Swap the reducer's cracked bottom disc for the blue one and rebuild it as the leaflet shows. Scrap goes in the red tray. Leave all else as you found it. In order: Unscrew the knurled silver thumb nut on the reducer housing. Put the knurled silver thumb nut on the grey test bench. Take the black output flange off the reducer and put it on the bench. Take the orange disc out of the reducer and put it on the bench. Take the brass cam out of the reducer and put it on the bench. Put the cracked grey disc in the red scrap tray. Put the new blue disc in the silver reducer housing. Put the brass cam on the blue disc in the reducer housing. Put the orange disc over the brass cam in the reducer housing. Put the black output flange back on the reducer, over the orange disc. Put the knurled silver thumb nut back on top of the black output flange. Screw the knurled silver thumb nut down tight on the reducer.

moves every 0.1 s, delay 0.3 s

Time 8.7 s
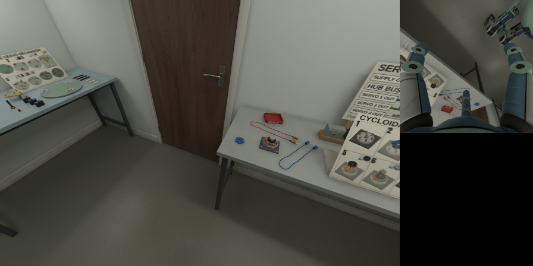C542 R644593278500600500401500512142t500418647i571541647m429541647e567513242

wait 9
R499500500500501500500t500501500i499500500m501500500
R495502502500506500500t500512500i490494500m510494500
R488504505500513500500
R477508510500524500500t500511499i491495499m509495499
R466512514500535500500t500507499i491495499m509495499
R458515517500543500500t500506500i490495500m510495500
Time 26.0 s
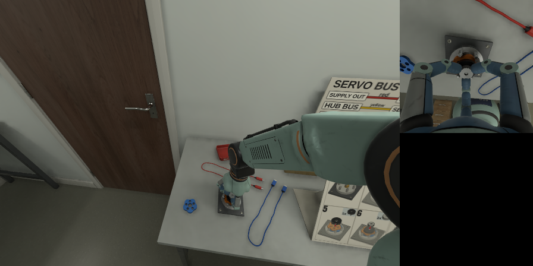C541 R530642321500600501592501460020t500482632i515509632m484508632e547518262

R500499500500443500500
R500499500500443500500
R500500500500443500500
R500500500500443500500
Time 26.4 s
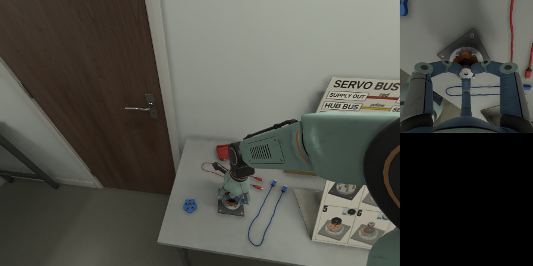C541 R530642321500600500585500552019t500482632i515509632m484508632e547518262

R500499500500442500500
R500499500500442500500
R500499500500443500500
R500499500500444500500
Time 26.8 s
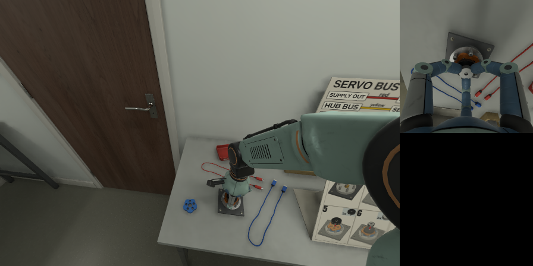C541 R530642321500600500526500597019t500482632i515509632m485508632e547518262

R500499500500443500500
R500500500500443500500
R500500500500443500500
R501499500500444500500
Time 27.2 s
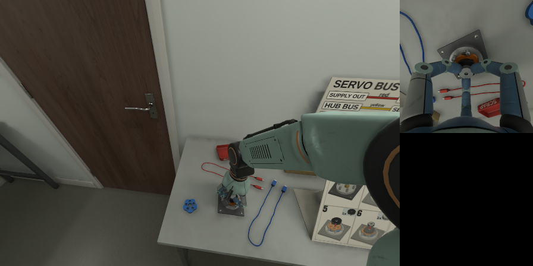C541 R530642321500600500435500576019t500482632i515509632m485508632e547518262

R500499500500444500500
R500499500500444500500
R500499500500443500500
R500500500500442500500
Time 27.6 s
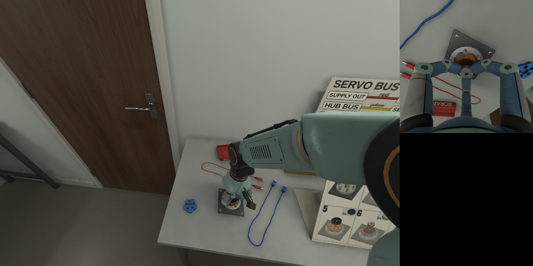C541 R530642321500600500400500500019t500482632i515509632m485509632e547518262

R500500500500442500500
R500499500500444500500
R500499500500445500500
R500500500500454500500
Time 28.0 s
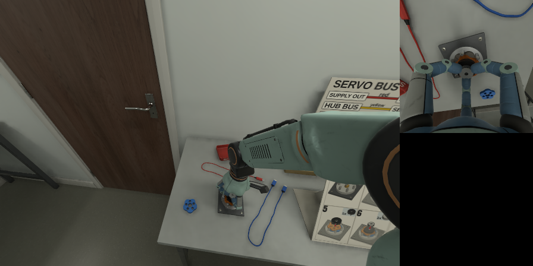C541 R530642321500600500428500431019t500482632i515509632m485509632e547518262

R500500500501467500500
R500499500501482500500
R500499500500494500500
hold
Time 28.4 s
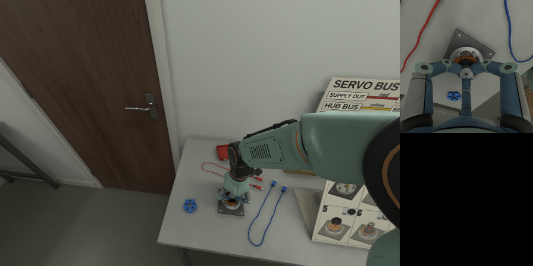C541 R530642321500600500493500400019t500482632i515509632m485509632e547518262

hold
hold
hold
hold
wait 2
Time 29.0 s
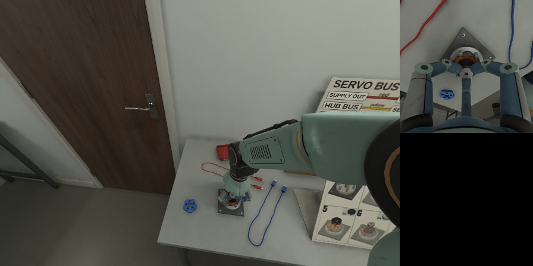C541 R530642321500600501503501400019t500482632i515509632m485509632e547518262

R500499500500504500500t500503498i496497497m505498497
R500499500500509500500t500499500i499500500m501500500
R500499500500521500500t500498500i502501500m498501500
R500499500500534500500t500497500i503502500m497501500
R500500500500545500500
R500500500500552500500t500498500
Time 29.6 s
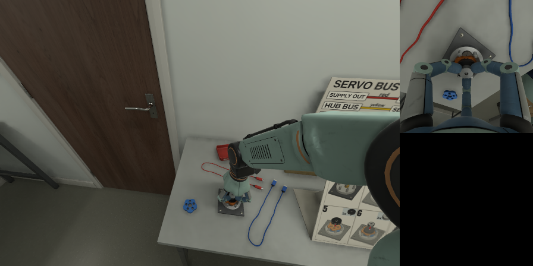C541 R530642321500600501492501400021t500481632i516509633m484510633e547518262

R500500500500557500500m499500500
R500500500500557500500
R500500500499556500500
R500500500499557500500i500501500
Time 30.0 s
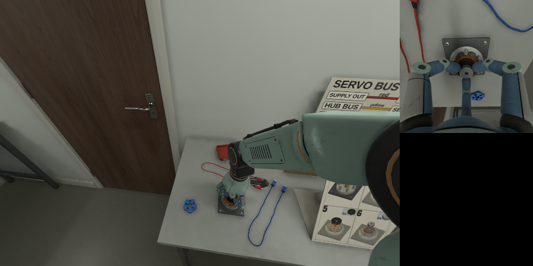C541 R530641321500600501429501430026t500479632i519510632m482510633e547518262

R500501500500557500500
R500500499500557500500
R500500499500557500500
R500500500500556500500
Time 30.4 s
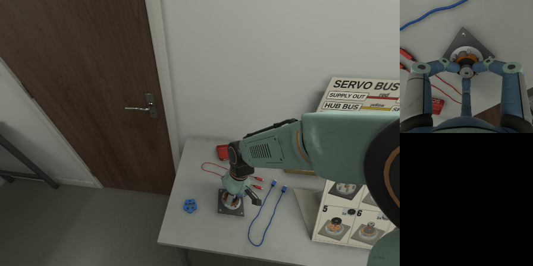C541 R530641321500600500400500508027t500478632i519511633m481510633e547518262

R500500500500557500500
R500500500500558500500
R500500500500557500500
R500500500500557500500
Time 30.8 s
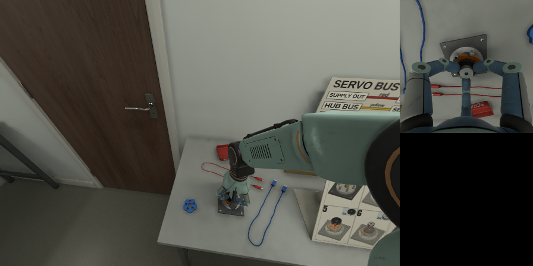C541 R536643324500600500451500587027t500478632i519511633m481510633e552519264

R500500500500557500500
R500500500500557500500
R500500500500557500500
R500500500500557500500
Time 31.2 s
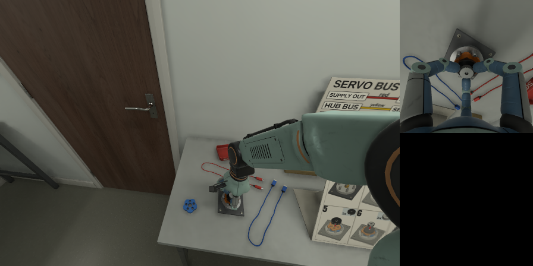C541 R530641321500600500524500597027t500478632i519511633m481510633e547518262

R500500500500556500500
R500500500500556500500
R500500500500557500500
R500500500500557500500
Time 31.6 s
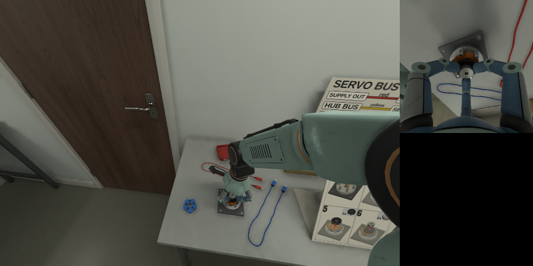C541 R530641321500600500589500545027t500478632i519511633m481510633e547518262

R500500500500558500500
R500500500500556500500
R500500500500545499500
R500500500500533499500
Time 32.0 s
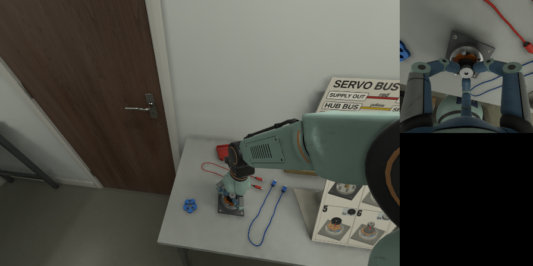C541 R530641321499600500592501461027t500478632i519511633m481510633e547518262

R500500500500518500500
hold
hold
hold
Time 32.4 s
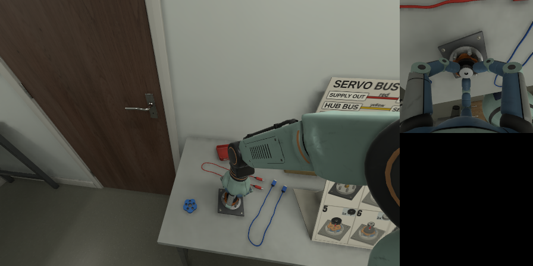C541 R530641321500600500552500415027t500478632i519511633m481510633e547518262

R500500500500496500500t500505500i496497500m505498500
R500500500500490500500
R500500500500478500500t500505500i496497500m505497500
R500500500500466500500t500499500i499500500m501499499
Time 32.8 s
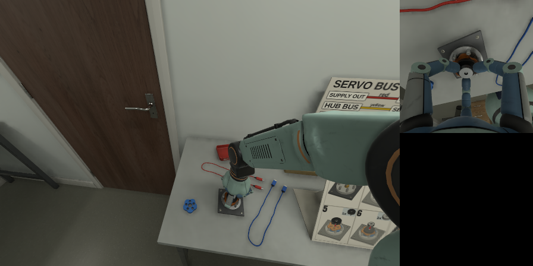C541 R530641321500600500554500416026t500479632i518511633m482510633e547518262

R500500500500455500500t500502498i496498497m505497496
R500500500500448500500t500505496i493496495m508496494
R500500500500444500500t500507495i491494493m511495493
R500500500500442500500t500506496m510496494
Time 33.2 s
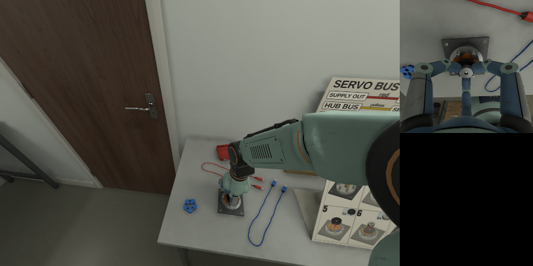C541 R536643324500600500581500441022t500480633i516510633m483509634e552519264

R500500500500443501500t500506497i492494495
R500499500500443501500
R500499500500443500500i493493495
R500499500500442500500
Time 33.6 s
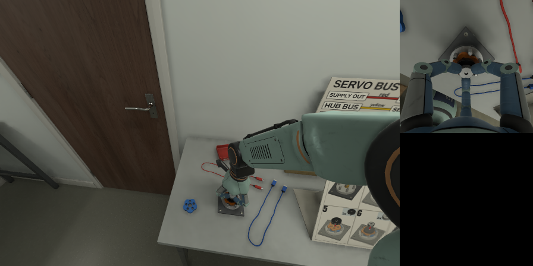C541 R530642321500600500594500533019t500482632i515510632m485508632e547518262

R499500500500443500500
R500500500500442500500
R500499500500442500500
R500499499500444500500
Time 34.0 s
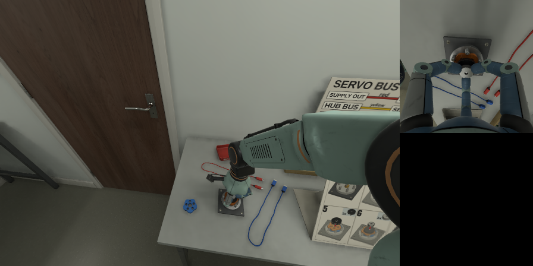C541 R530641321500600500537500593019t500482632i515509632m485508632e547518262

R500499499500444500500
R500500499500442500500
R500500499500443500500
R500499499500442500500
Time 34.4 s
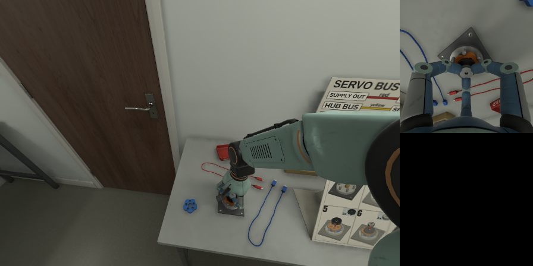C541 R530641321500600500463500593019t500482632i516509632m485508632e547518262

R500499499500442500500
R500500499500442500500
R500500499500443500500
R500499499500443500500
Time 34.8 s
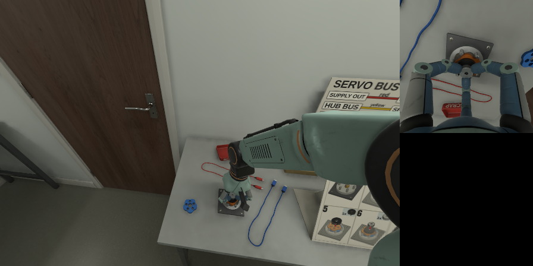C541 R530641321500600500405500532019t500482632i516509632m485508632e547518262

R500499499500444500500
R501500500500442500500
R501500500500444500500m509497495
R500499500500445500500
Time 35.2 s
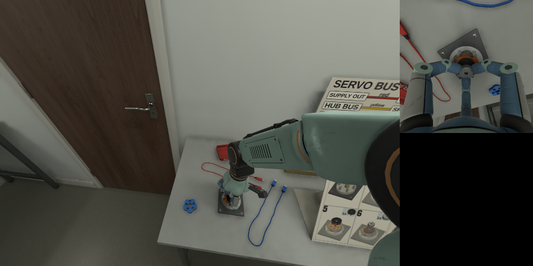C541 R530641321500600500414500448019t500482632i515509632m485508632e547518262

R500499500500454500500
R501500500501467500500
R501500500501482500500
Rt500504497i494494495m508498496
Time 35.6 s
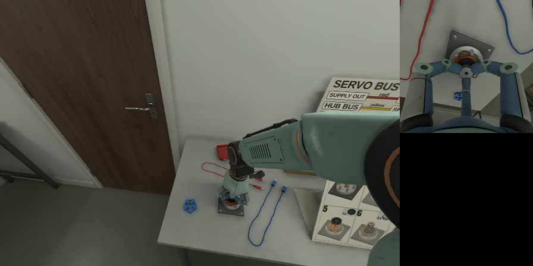C541 R536643324500600500480500402019t500482632i516509632m485508632e552519264

Rt500505497i493493495m509497496
Ri493493494m509497495
Rt500504498i494495496m507498496
R500499500500504500500t500501499i498498499m502499499
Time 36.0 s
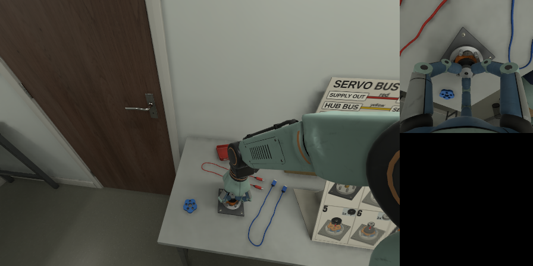C541 R536643324500600501503501400019t500482632i516509632m485509632e552519264

R500499500500510500500t500499500i501501500m499500500
R500500500500521500500t500497500i503502500m497502500
R501500500500534500500
R501500500500545500500
